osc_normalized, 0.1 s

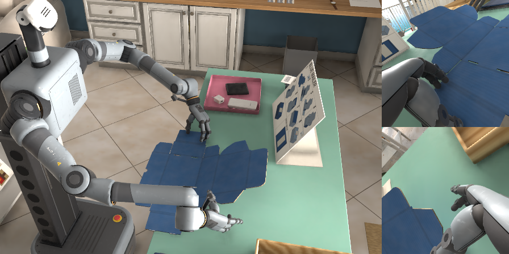R 741 -177 879, -8 95 -31, 73 -15 -66, 96, tips 17 -11 122, 32 135 105, 6 104 125, -20 130 110. L 546 255 801, -11 -33 -94, -89 45 -6, 70, tips 18 -3 123, 27 -90 125, 6 -90 124, -13 -40 67. Base. Camera 881 -1078 1985, -20 74 -64, 97 25 -2

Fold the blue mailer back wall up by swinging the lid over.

[-0.010, 0.081, -0.006, 0.000, 0.000, 0.000, -1.00, 0.000, 0.000, 0.000, 0.000, 0.000, 0.000, 0.000, 0.000, 0.000, 0.000, 0.000, 0.000, 0.000, 0.000, 0.000, 0.009, 0.030, 0.000, -0.43, 0.000, 0.000, 0.000, 0.000, 0.000, 0.000, 0.000, 0.000, 0.000, 0.000, 0.000, 0.000, 0.000, 0.000, 0.000]
